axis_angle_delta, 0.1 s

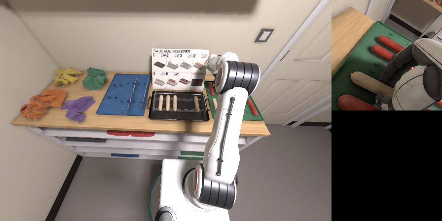R 750 -230 888, 14 0 -99, 1 -100 0, 22, tips 22 46 176, 33 88 178, 9 89 177, -15 60 80, -31 59 73. Base. Head 3 53. Camera 16 160 1535, 60 3 -80, 5 -100 0

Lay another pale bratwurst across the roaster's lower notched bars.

position: 0.0 0.0 0.3; gripper: 0.7; thumb: 0.1 1.0 -0.2; index: -0.1 -0.6 -0.1; middle: 0.0 -0.5 -0.1; ring: 0.0 0.1 -0.1; little: 0.0 0.0 0.0
base: 0.0 0.0 0.0
